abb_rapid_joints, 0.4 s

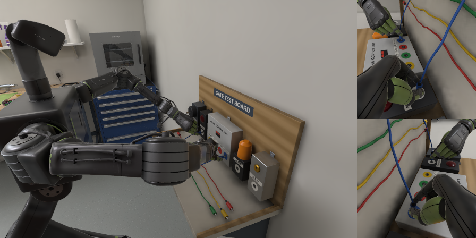R joints 97 33 -125 90 5 -6 31, 621 -78 70, 78 3 -63, -4 100 0, 1, tips 14 36 124, 16 59 126, 7 45 62, -10 43 56, -22 41 51. L joints 100 42 -130 89 41 3 -6, 625 164 69, 77 0 -64, 1 100 0, 1, tips 14 -37 125, 16 -60 125, 7 -45 63, -10 -42 56, -22 -41 51. Torso joints 433. Base. Camera 250 -684 585, 28 86 -42, 94 -33 -4
T_ROB_R: MoveAbsJ [97.2,33.2,-124.8,90.4,4.6,-6.3,31.5], vmax, fine, tool0;
T_ROB_R: g_MoveTo 1.3;
T_ROB_R: Set_thumb [14.5,35.7,124.4];
T_ROB_R: Set_index [16.2,58.9,126.1];
T_ROB_R: Set_middle [6.5,45.1,62.1];
T_ROB_R: Set_ring [-10.1,43.0,55.9];
T_ROB_R: Set_little [-21.9,41.5,50.7];
T_ROB_L: MoveAbsJ [100.3,42.0,-129.9,89.3,41.0,3.1,-6.5], vmax, fine, tool0;
T_ROB_L: g_MoveTo 0.9;
T_ROB_L: Set_thumb [14.2,-36.7,124.5];
T_ROB_L: Set_index [15.7,-60.3,125.2];
T_ROB_L: Set_middle [6.7,-44.9,63.0];
T_ROB_L: Set_ring [-10.3,-42.0,56.4];
T_ROB_L: Set_little [-21.7,-41.3,51.2];
Set_torso [433.1];
Set_base [0.0,0.0,0.0];

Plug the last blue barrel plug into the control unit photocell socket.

T_ROB_R: MoveAbsJ [96.0,32.4,-124.0,86.6,4.3,-3.5,31.2], vmax, fine, tool0;
T_ROB_R: g_MoveTo 0.0;
T_ROB_R: Set_thumb [17.6,51.7,118.4];
T_ROB_R: Set_index [18.2,42.9,120.1];
T_ROB_R: Set_middle [6.5,45.1,63.1];
T_ROB_R: Set_ring [-10.3,43.3,55.8];
T_ROB_R: Set_little [-21.4,41.5,50.6];
T_ROB_L: MoveAbsJ [100.9,39.6,-132.0,85.4,41.4,5.9,-5.2], vmax, fine, tool0;
T_ROB_L: g_MoveTo 0.0;
T_ROB_L: Set_thumb [15.7,-48.9,120.4];
T_ROB_L: Set_index [17.5,-48.5,121.2];
T_ROB_L: Set_middle [6.7,-44.9,62.9];
T_ROB_L: Set_ring [-10.5,-42.2,56.2];
T_ROB_L: Set_little [-21.3,-41.4,51.1];
